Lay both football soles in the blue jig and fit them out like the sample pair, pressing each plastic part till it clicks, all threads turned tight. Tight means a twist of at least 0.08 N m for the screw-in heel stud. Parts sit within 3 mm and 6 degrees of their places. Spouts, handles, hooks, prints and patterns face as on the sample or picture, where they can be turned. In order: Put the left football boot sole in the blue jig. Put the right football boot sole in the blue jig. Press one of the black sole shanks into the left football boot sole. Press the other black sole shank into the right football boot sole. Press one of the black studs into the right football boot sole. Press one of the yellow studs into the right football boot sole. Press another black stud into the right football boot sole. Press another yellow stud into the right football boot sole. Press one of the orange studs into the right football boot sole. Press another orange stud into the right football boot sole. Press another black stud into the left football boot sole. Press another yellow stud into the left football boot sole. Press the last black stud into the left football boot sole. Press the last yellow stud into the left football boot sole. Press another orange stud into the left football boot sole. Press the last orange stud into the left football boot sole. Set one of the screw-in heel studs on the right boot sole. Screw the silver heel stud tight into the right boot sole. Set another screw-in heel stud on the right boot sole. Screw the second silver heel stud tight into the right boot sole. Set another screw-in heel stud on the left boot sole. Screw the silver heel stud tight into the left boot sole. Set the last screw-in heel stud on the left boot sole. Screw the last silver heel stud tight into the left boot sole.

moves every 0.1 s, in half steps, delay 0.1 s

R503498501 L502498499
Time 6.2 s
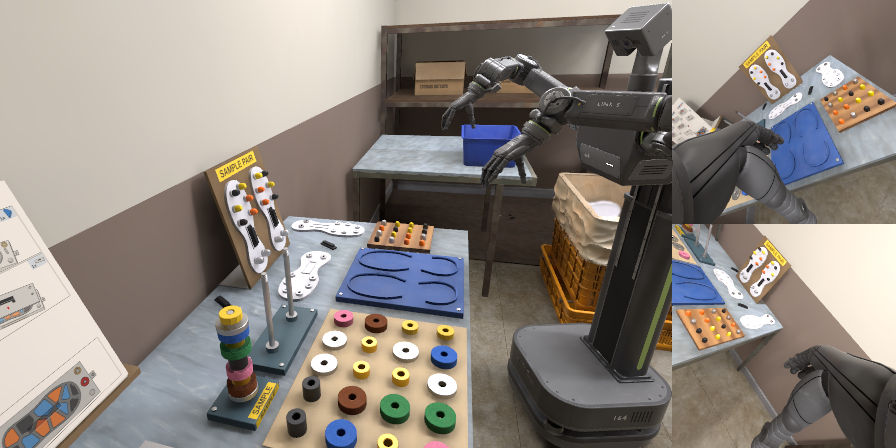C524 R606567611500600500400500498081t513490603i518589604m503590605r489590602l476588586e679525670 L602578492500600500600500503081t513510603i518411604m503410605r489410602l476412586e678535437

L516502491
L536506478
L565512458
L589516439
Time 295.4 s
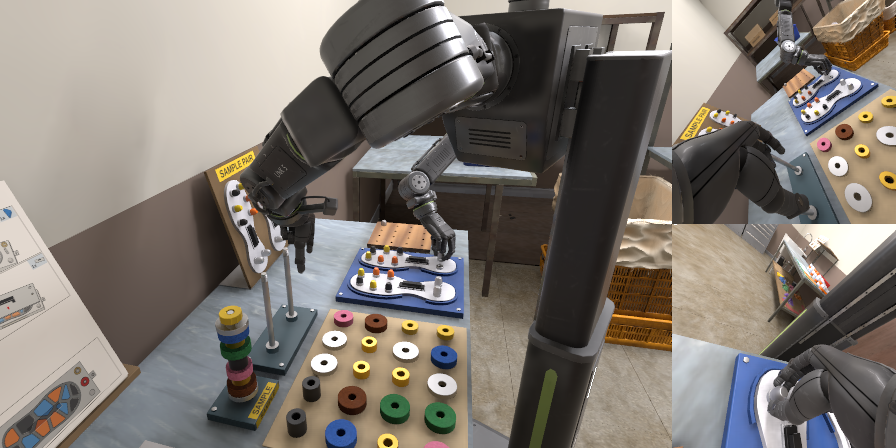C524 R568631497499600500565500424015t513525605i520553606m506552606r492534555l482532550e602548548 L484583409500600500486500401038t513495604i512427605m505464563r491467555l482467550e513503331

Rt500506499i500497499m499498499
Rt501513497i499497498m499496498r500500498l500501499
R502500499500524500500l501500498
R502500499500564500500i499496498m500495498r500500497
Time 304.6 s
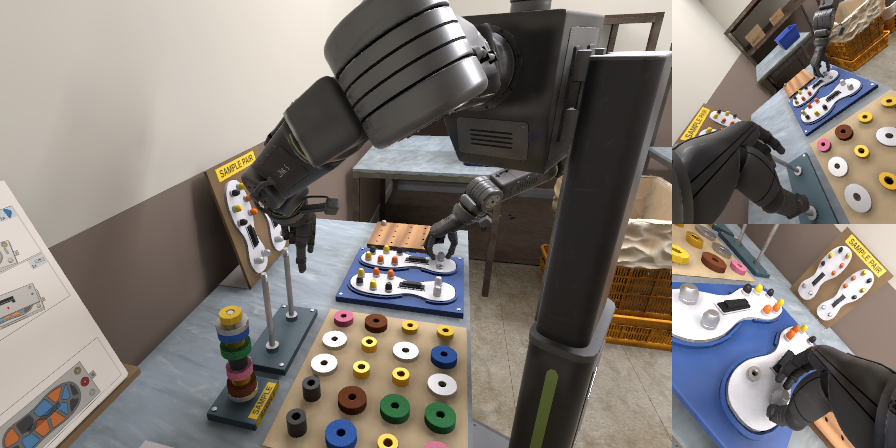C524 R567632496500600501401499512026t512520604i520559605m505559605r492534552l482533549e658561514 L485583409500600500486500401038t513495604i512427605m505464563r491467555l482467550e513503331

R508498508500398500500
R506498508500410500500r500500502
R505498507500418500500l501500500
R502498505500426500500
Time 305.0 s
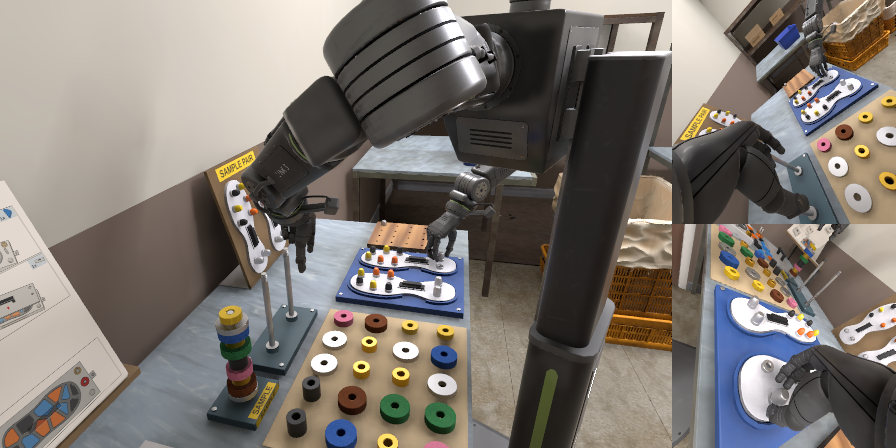C524 R568632497500600501414500450027t512520604i520559605m505559605r492534555l482533550e646551536 L485583409500600500486500401038t513495604i512427605m505464563r491467555l482467550e513503331

R502498504498428501500
R502498504497428499500
R501498502499424498500t500502500i499498500m500498500
R501500502499414498500t500504500i499496500m500496500
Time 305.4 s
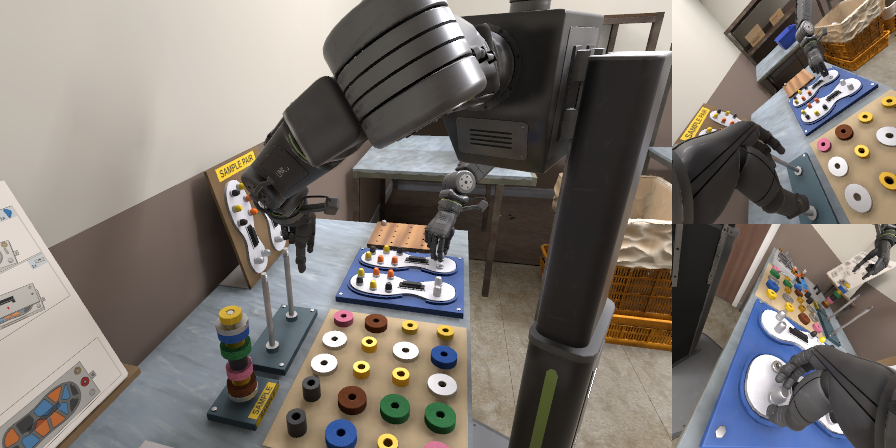C524 R568632497500600500440500420027t512520604i520559605m505559605r492534555l482533550e635546545 L485583409500600500486500401038t513495604i512427605m505464563r491467555l482467550e513503331

R502498499500410500500i500496500m500496500
R500498500498430501500t500504500i500496500m500496500
R501498497498458501500t500503500i500496500m500496500
R502498499t500503500i500496500m500496500
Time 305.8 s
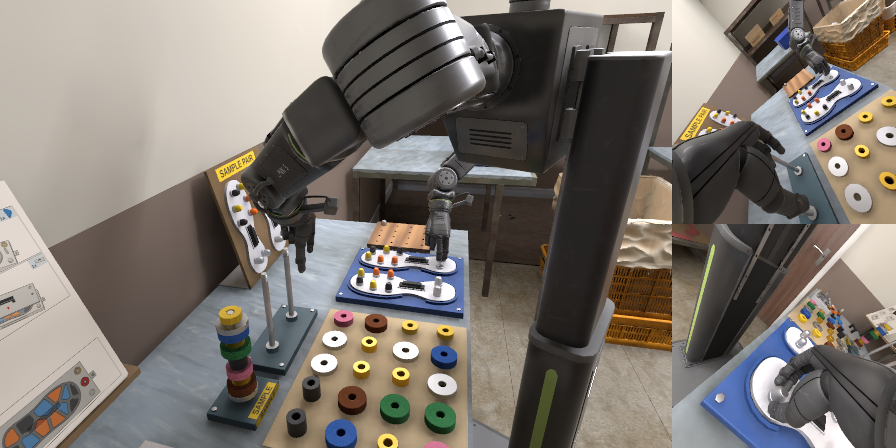C524 R568632497499600500479500402018t512524604i520554605m505555605r492534555l482533550e625546548 L485583409500600500486500401038t513495604i512427605m505464563r491467555l482467550e513503331

Rt500501500i500496500m500496500
Rt500498500i500495500m500498500
Rt500503499i500499499
R502500499500518500500t501510497i499498498m500497498r500500499l500500499
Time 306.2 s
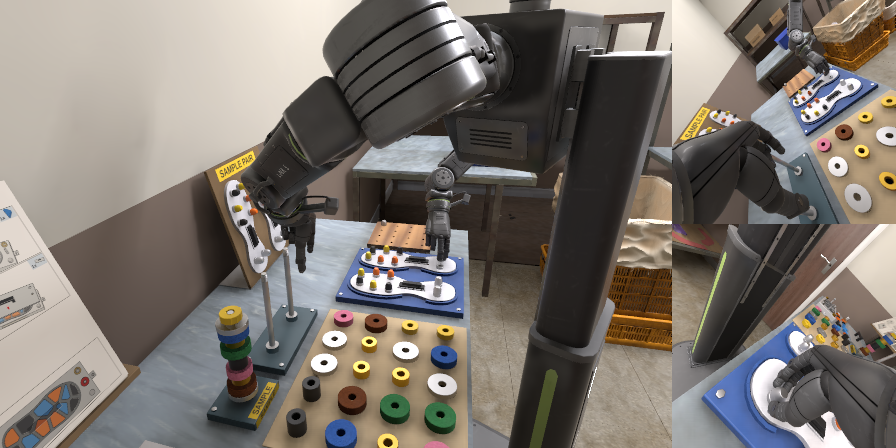C524 R568631497499600500484500401015t512523604i520550606m505552605r492534555l482533550e623546549 L485583409500600500486500401038t513495604i512427605m505464563r491467555l482467550e513503331

R502502499500552500500t502515496i499497498m500495498r500500497l500500498
R502502499500576500500t501511497m500496498
R502500499500584500500t501509498l501500498
R502500499498582501500t501510497i499495499m500495498r500500498l501500498
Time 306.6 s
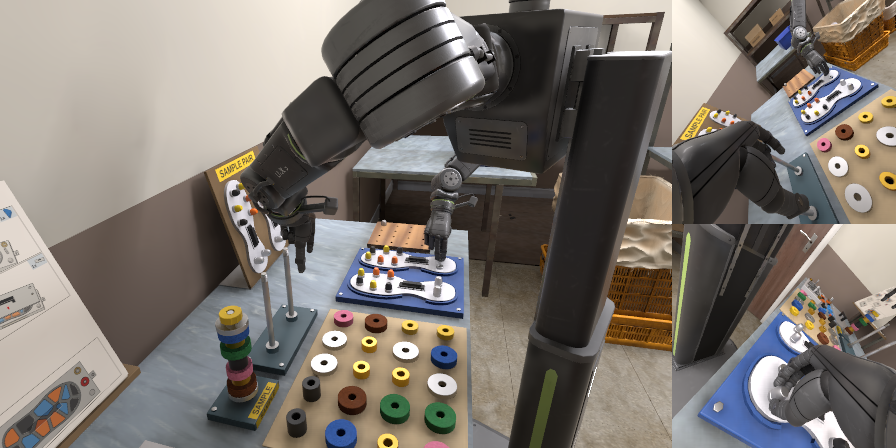C524 R568632497500600500458500409013t512526604i520551605m505552605r492534553l482533548e628546548 L485583409500600500486500401038t513495604i512427605m505464563r491467555l482467550e513503331

R502500499498576501500t502512497i499494499m500494498r500500498
R502500499498572501500t502513496i499494498m499493497r500500498l500500498
R502500499500570500500r500500498l500500498
R502500499501574502500r499500498
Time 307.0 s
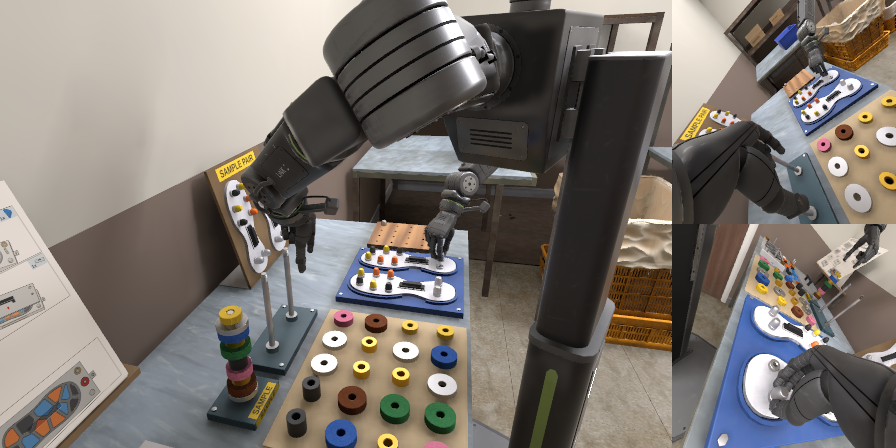C524 R568632497500600500425500434012t512526604i520551605m505552605r492534550l483533546e637547544 L485583409500600500486500401038t513495604i512427605m505464563r491467555l482467550e513503331

R502500499501580502500r499500498l500500498
R502500499501590502500
R500500500501604502500
R502500504501602502500
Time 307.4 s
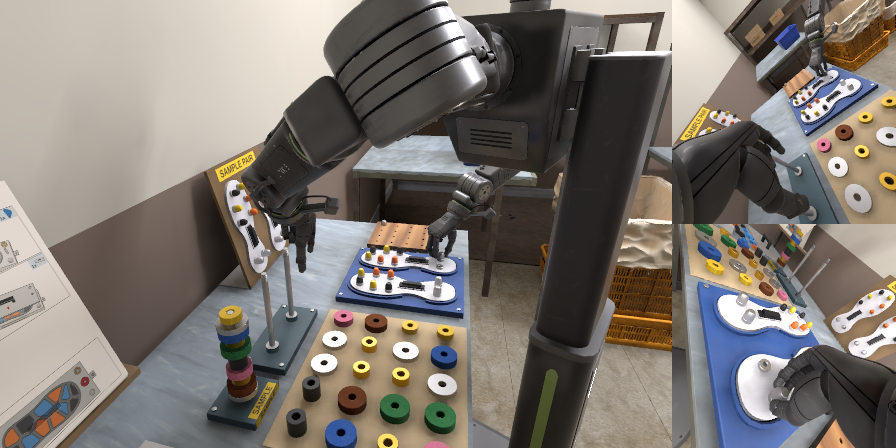C524 R568632497500600499404500472012t511526604i520550604m504551605r491534548l482533544e648552534 L485583409500600500486500401038t513495604i512427605m505464563r491467555l482467550e513503331

R503500503503586501500
R504500505502568499500t504514496i499496499r500501499l500501500
R503500503502554499500
R503500503502548499500e513524431
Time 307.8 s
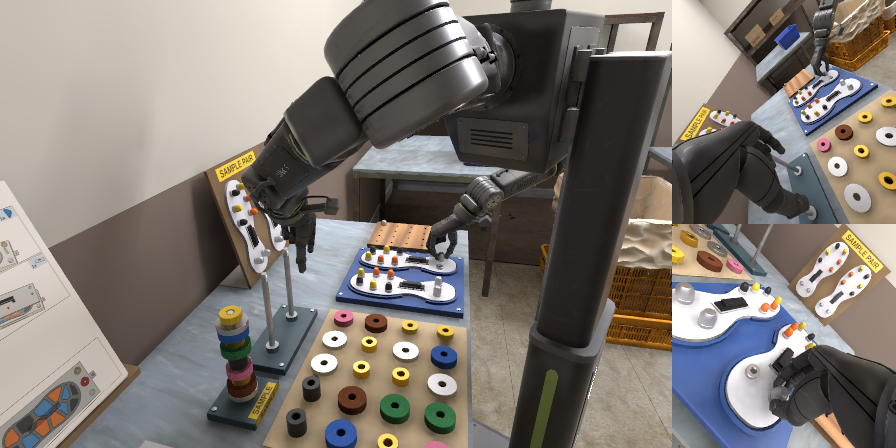C524 R568632497500600499401500514012t512526604i520551605m504551605r491534548l482533544e657560516 L485583408500600500486500401038t513495604i512427605m505464563r491467555l482467550e513503331

R503500503502546499500
R501500502502560499500t502512496i499493498r500501500l500501499
R501500502500586500500
R502500499500610500500t501506498i499497499m500497499e479552328
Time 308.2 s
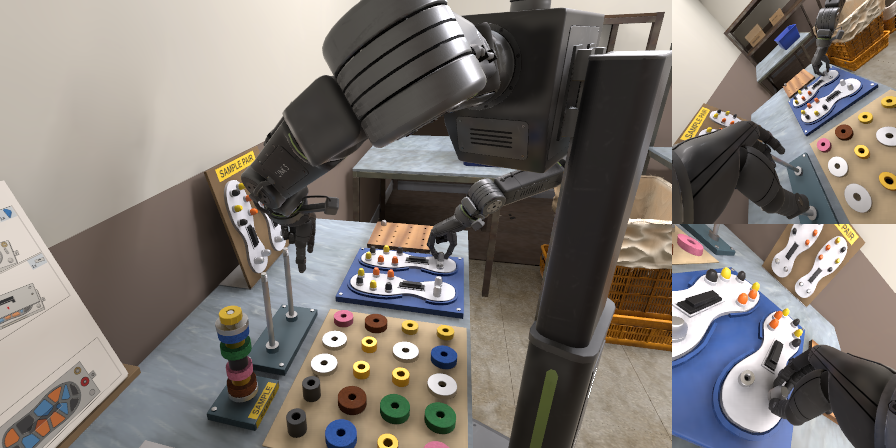C524 R568632497500600499411500545012t513527604i520551605m504551605r492535547l482535543e659564505 L485583409500600500486500401038t513495604i512427605m505464563r491467555l482467550e513503331

R504500500500624500500t500501500i500501500m500500501r500499500l500499501
R504500500502608499500t500499500m500501500r500499500
R504498500501572497500t500499500i500502500m500502500
R503498501501514497500t501498500i500502500m500502499
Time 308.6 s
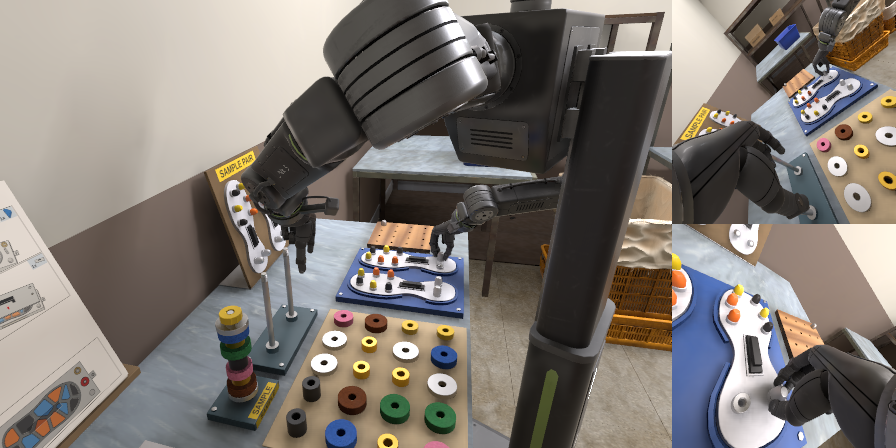C524 R568632497499600499448500585014t512525604i520552605m504553606r492534548l481534543e655571478 L485583408500600500486500401038t513495604i512427605m505464563r491467555l482467550e513503331

R501498502500450500500t501498500i500503500m500503500e529484570
R501500502500402500500t500496500i500505500m500504500r500500503l501499502
R501500502500376500500t500496500m500504500l501499503e542450691
R503500501500366500500m501503500r500501504
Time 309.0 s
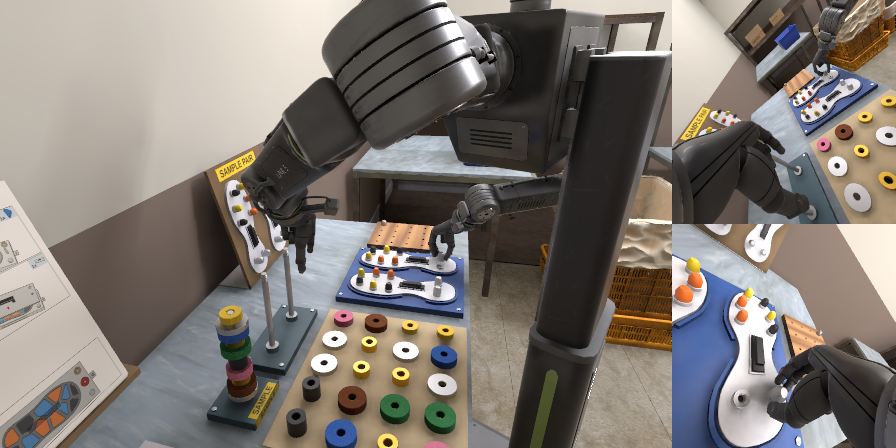C524 R568632497500600500433500574022t513522604i520557605m504557605r492534549l482533545e657571482 L485583408500600500486500401038t513495604i512427605m505464563r491467555l482467550e513503331

R502500499500362500500r500500504
R503500501498364501500r500499504l500500501
R505500502498368501500l500500501
R507498506498380501500r500500502l500500501
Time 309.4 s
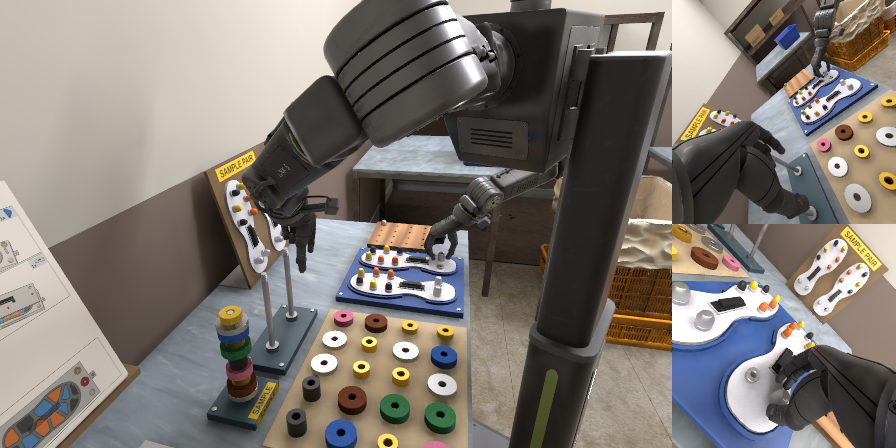C524 R567632496500600501402500517026t513520604i520559605m505559605r492534553l482533547e658561514 L485583409500600500486500401038t513495604i512427605m505464563r491467555l482467550e513503331

R508498508498394501500l500500501
R506498508498406501500l500500501
R505498507500416500500l500500501
R503498507500422500500l500500501
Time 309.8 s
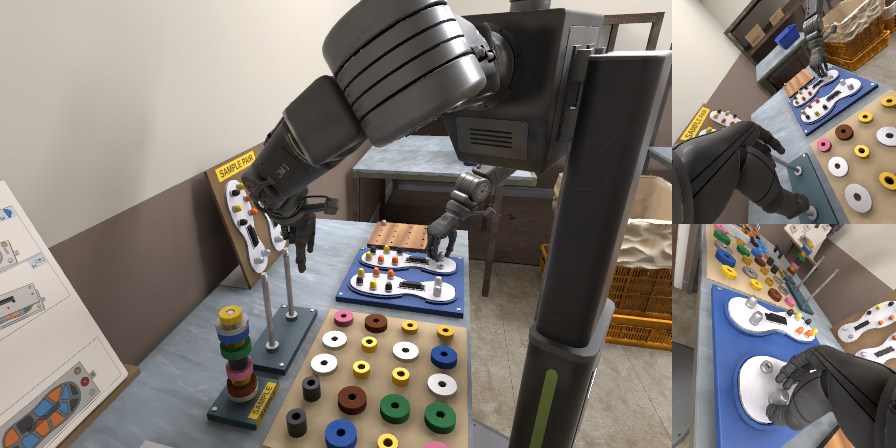C524 R568632496499600500413500451026t513520604i520559605m505559605r492534555l482533548e646551536 L485583409500600500486500401038t513495604i512427605m505464563r491467555l482467550e513503331

R502498505500426500500l500500501
R502498504499424498500l501500501
R502498504499422498500
R501498502499412498500
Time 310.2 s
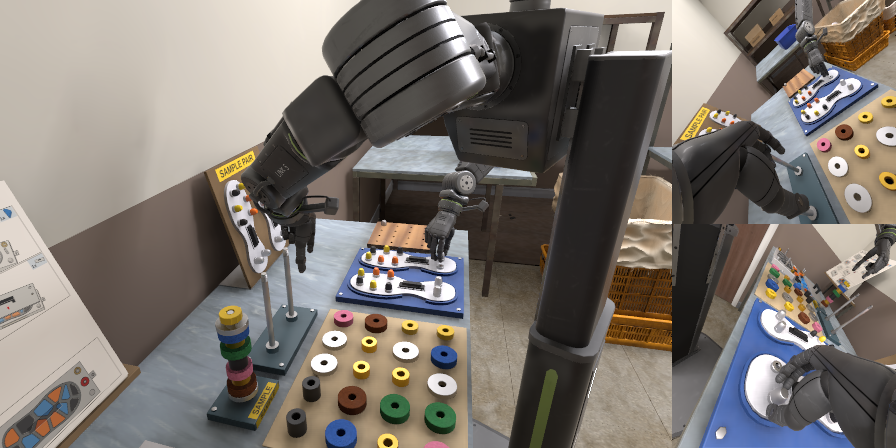C524 R568632497500600500440500420026t513520604i520559605m505559605r492534555l482533549e634545546 L485583409500600500486500401038t513495604i512427605m505464563r491467555l482467550e513503331

R501498502500398500500l500500501
R500498500498406501500
R502496499498436501500
R502496499497466499500
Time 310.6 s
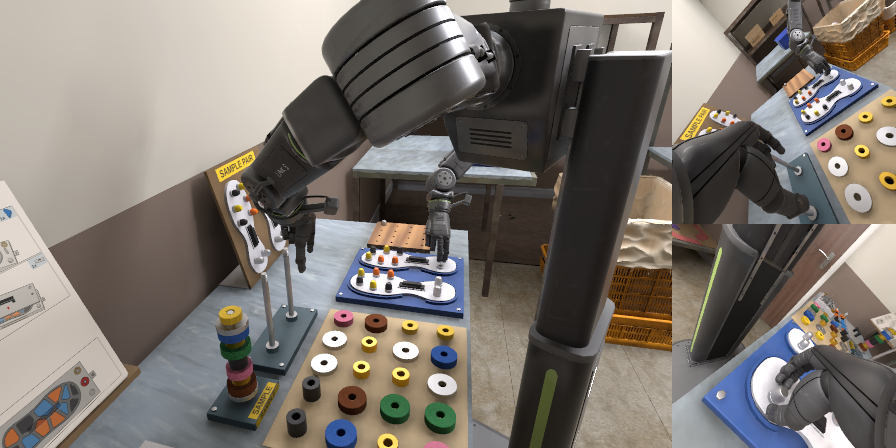C524 R568632497500600501480501402026t513520604i520559605m505559605r492534555l482533550e622544549 L485583409500600500486500401038t513495604i512427605m505464563r491467555l482467550e513503331

hold
hold
hold
hold
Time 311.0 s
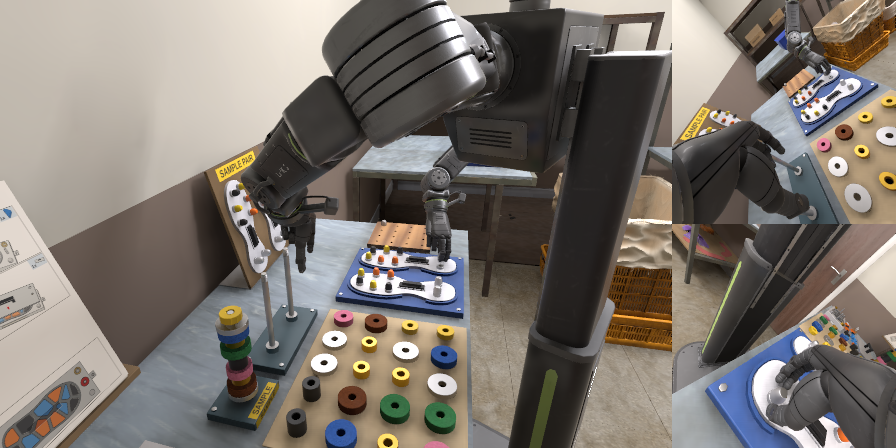C524 R568631497500600499495499400026t513520604i520559605m505559605r492534555l482533550e619545550 L485583409500600500486500401038t513495604i512427605m505464563r491467555l482467550e513503331

R499500498t500502500i500498500m500498500
R497502497503500501500t500503500
Rt500501500
Rt500504500i500495500m500495500
hold
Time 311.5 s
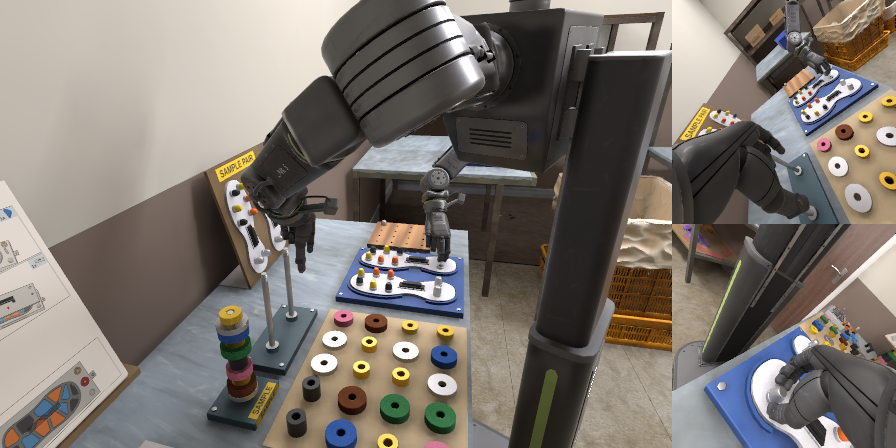C524 R568632497500600500495500400023t513522604i520557605m505557605r492534555l482533550e618545550 L485583409500600500486500401038t513495604i512427605m505464563r491467555l482467550e513503331

Ri500495500m500495500
Rt500498500i500495500m500495500
Ri500498500m500495500
Ri500500499m500495500
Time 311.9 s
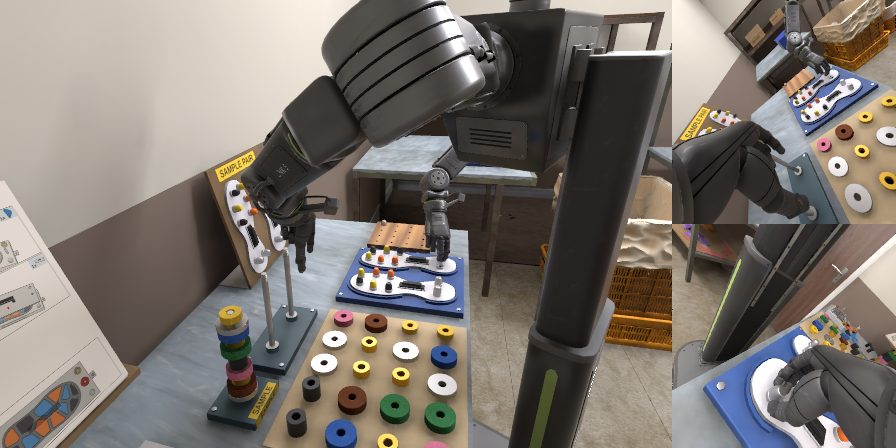C524 R568632497500600501495501400016t513524604i520552606m505551605r492534555l482533550e618545550 L485583409500600500486500401038t513495604i512427605m505464563r491467555l482467550e513503331

Ri500501500m500495500
Rt500504499i499497499m500499499
Rt500509498i499495499m500497498r500500498l500500498
Rt500510498i499494499
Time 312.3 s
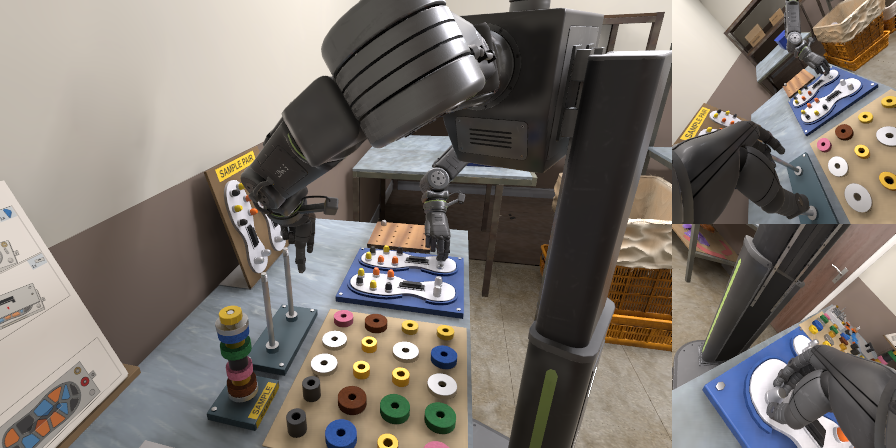C524 R567632497500600501495501400015t513522604i520552605m506548606r492534555l482533550e618545550 L485583409500600500486500401038t513495604i512427605m505464563r491467555l482467550e513503331

R504500500500504500500m499496498r500500497l501500498
R504500498500526500500t501511497i499494498m499495497l501500498
R504500498500548500500t502512497i499493498m499494497r500500498
R503502501498562501500r500500498l500500498
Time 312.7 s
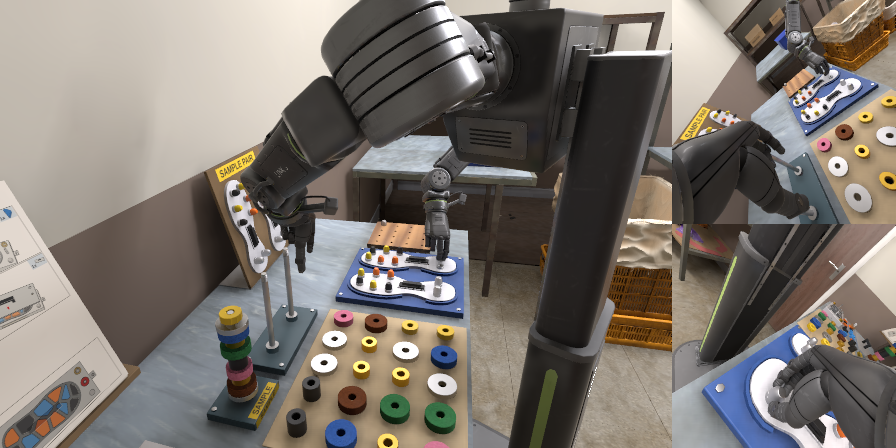C524 R568632497500600501488501401012t512524604i520550605m505547604r492534552l483533547e619545550 L485583409500600500486500401038t513495604i512427605m505464563r491467555l482467550e513503331

R503502501498566501500t503514496i499493497r500500498l500500498
R503502501498568501500t503516496i498492497m500494498r500500498
R504500498500570500500t503518494i498491496m500493497r500500498l500501498
R504500498501572502500t504518494r500500498
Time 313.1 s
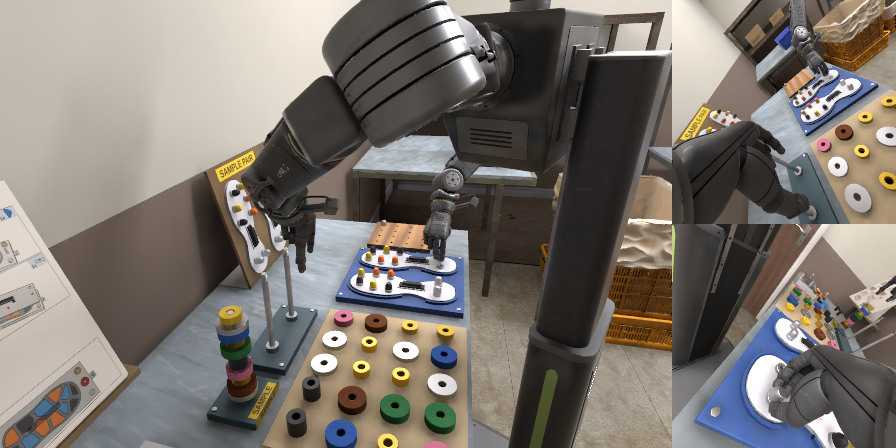C524 R567632497500600500454500411011t512524604i520549605m505547604r492534550l482533545e626544549 L485583409500600500486500401038t513495604i512427605m505464563r491467555l482467550e513503331

R504500498499572503500i498490496r500501498l500501498
R504500498499572503500
R504500498498572501500
R504500498500574500500
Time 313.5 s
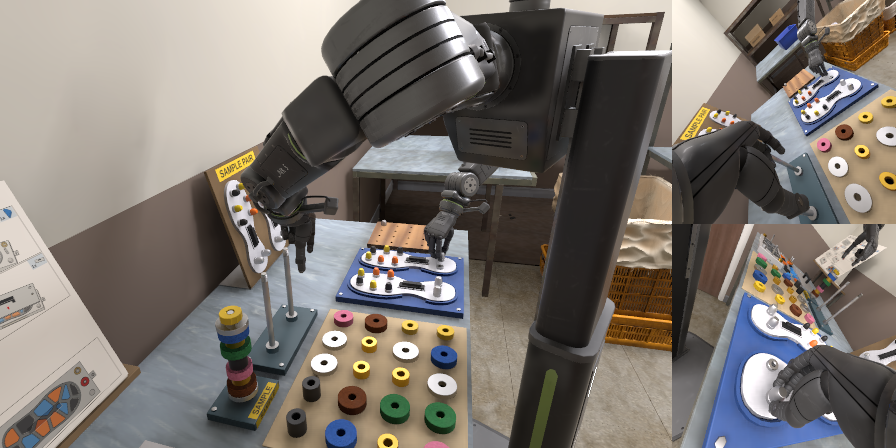C524 R567632497500600500427500432011t512525604i520550605m505547605r492534548l482534543e636546544 L485583409500600500486500401038t513495604i512427605m505464563r491467555l482467550e513503331

R504502500500572500500r499501499l500501499
R504500500501560502500
R502500499500484500500
Rt508518494m500491496r500501500
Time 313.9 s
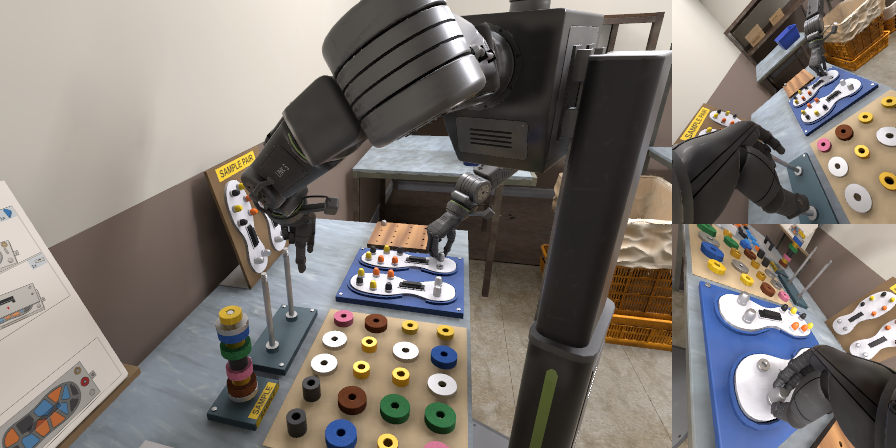C524 R568632497500600500406500466011t509525604i519549605m505548605r491535547l482535542e647552535 L485583409500600500486500401038t513495604i512427605m505464563r491467555l482467550e513503331

hold
hold
hold
R505500496500512500500
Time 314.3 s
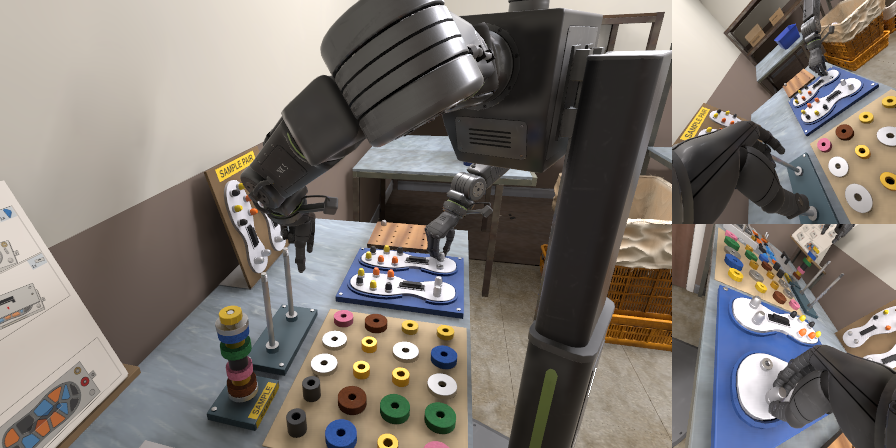C524 R567632497500600500413500451011t511524604i519549605m506547605r492536547l482535542e643549539 L485583409500600500486500401038t513495604i512427605m505464563r491467555l482467550e513503331

R507500497501526502500
R507500497501538502500
R507500497500542500500
R505500498500544500500t508518494
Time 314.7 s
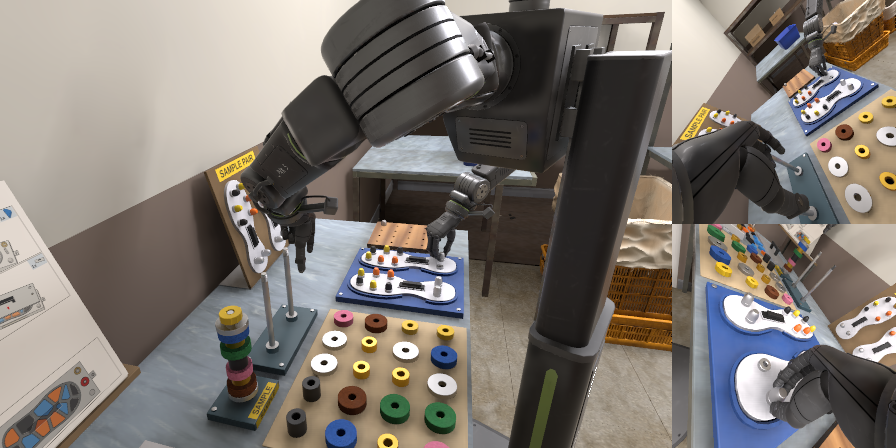C524 R567632497500600500407500462011t510525604i519549605m506548605r492536547l482535542e646551537 L485583409500600500486500401038t513495604i512427605m505464563r491467555l482467550e513503331

R505500498500544500500
R505500498502546499500t511518494
R505500498502544499500
R505500498500532500500
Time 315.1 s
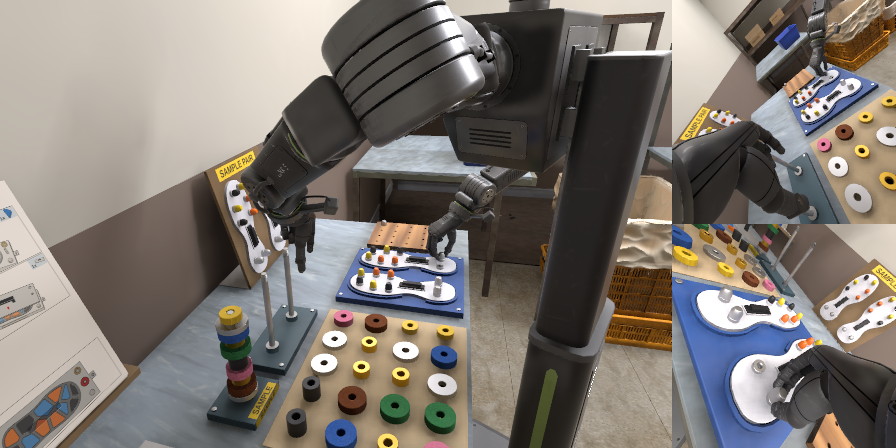C524 R568632497500600500401500485011t509525604i519549605m506548605r492536547l482535542e651554529 L485583409500600500486500401038t513495604i512427605m505464563r491467555l482467550e513503331

R505500498500520500500
Rt512518494m498489495
hold
hold
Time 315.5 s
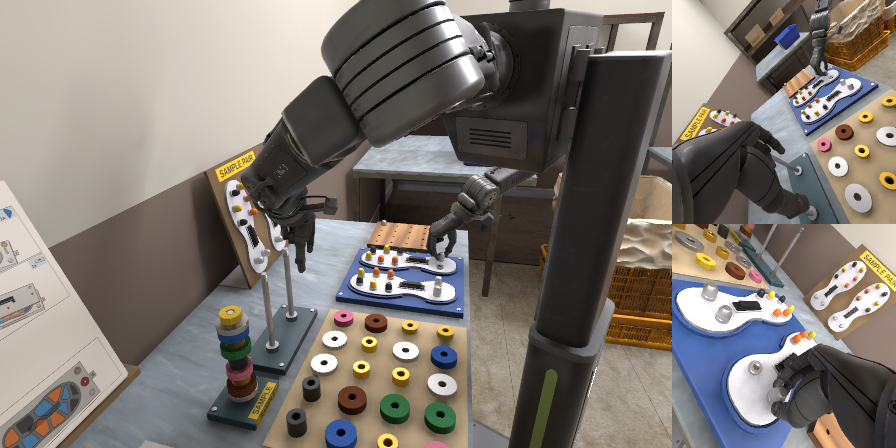C524 R568632497500600500400500496010t509526604i520549605m505548605r492536547l482535542e654556525 L485583409500600500486500401038t513495604i512427605m505464563r491467555l482467550e513503331

Rt513518494i498489496m500491496
R502500499500500500500
hold
hold
hold
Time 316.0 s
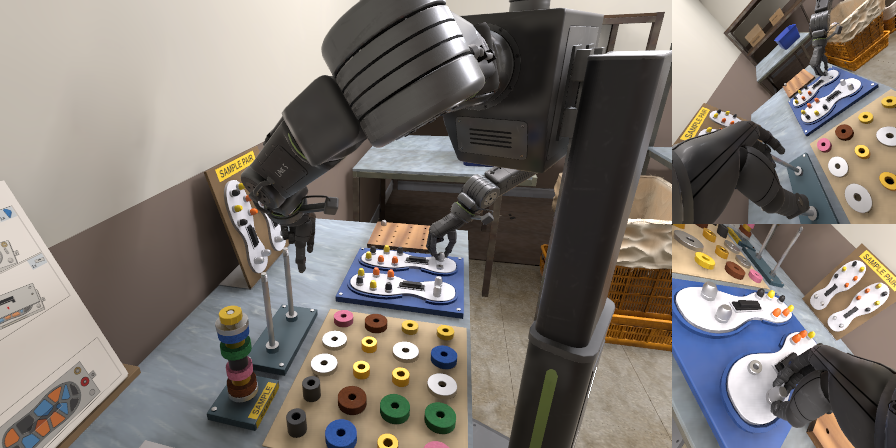C524 R568632497500600500400500495010t510526604i520550605m505548605r492536547l482535542e654556525 L485583409500600500486500401038t513495604i512427605m505464563r491467555l482467550e513503331

R503498497500494500500t508511497i498493497m499494497
R505498496500488500500t501502500i500499500m500499500
R505498496500486500500t500499500i500501500m500501500
R505498496500486500500t500499500i500501500m500502500
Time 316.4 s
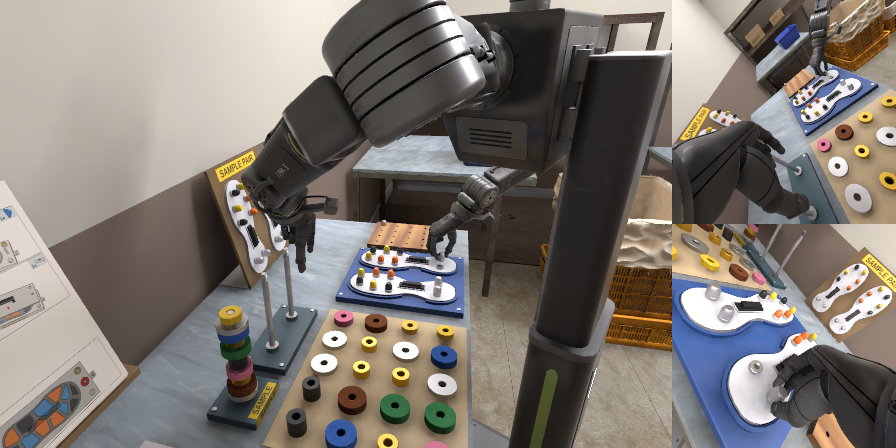C524 R568632497500600500400500491012t509525604i520550605m505549606r492536547l482535542e653556526 L485583409500600500486500401038t513495604i512427605m505464563r491467555l482467550e513503331

R503498497500488500500t501498500i500502500
R502494499500490500500t501497500i500502500m500502500
R497478508t502494500i500507500m501509499r500499502l500499502
R492462521500494500500m501510499r500498503l500499503
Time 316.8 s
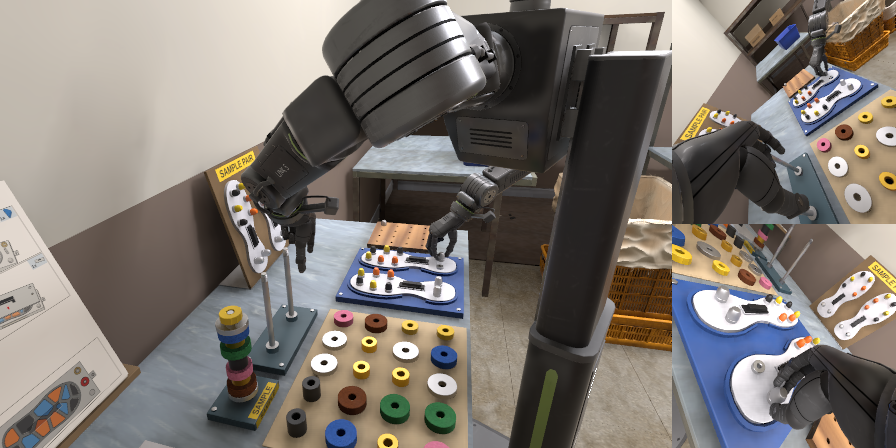C524 R568631497500600500401500485018t510522604i520553605m505552606r492536547l482535542e652555528 L485583409500600500486500401038t513495604i512427605m505464563r491467555l482467550e513503331

R476454554500490500500t502498500m500507499r500498505l500498505
R459456586500486500500m500502500r500500504l500500503
R446468616500480500500m500499500r500500502l500500501
R437480635500476500500r500500502l501500501
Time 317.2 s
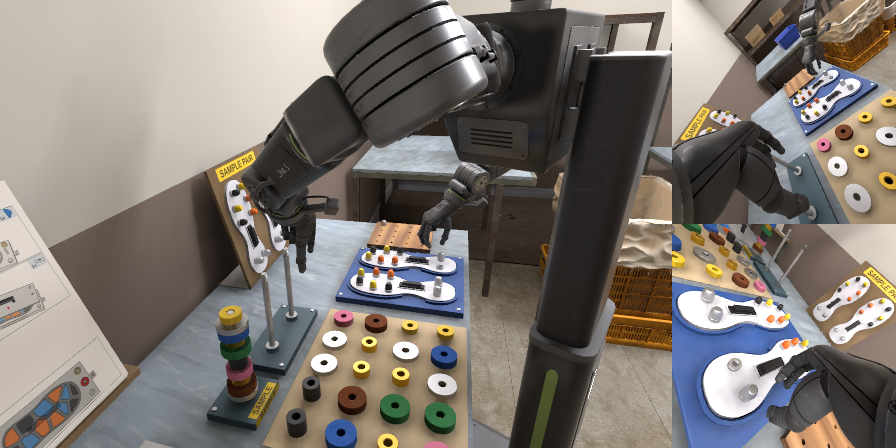C524 R564625506500600500402500479028t512519604i520559605m505560605r492534552l481534547e650550534 L485583408500600500486500401038t513495604i512427605m505464563r491467555l482467550e513503331

R432488643500472500500
R430492649500472500500r500500502l500500501
R429492651500472500500r500500502l500500501
R429490651501472502500l500500501
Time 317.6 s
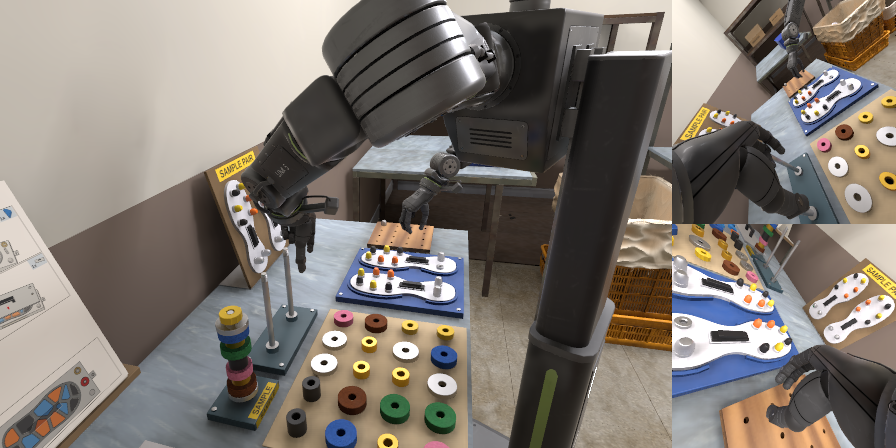C524 R553624528501600500407501465027t512519604i520559605m506559605r492534554l482533548e639543546 L485583409500600500486500401038t513495604i512427605m505464563r491467555l482467550e513503331

R429490647499472503500l500500501
R429494642499472503500l500500501
R436506628499474503500
R445520609499478503500
